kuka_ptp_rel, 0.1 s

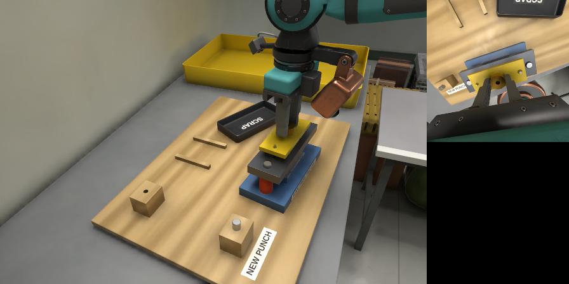R joints -7 2 97 0 81 -167, 674 74 146, 0 0 -100, -11 -99 0, 30. Camera 511 548 480, 46 -65 -60, -84 -54 -6

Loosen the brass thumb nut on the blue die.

GRIP(45.5)
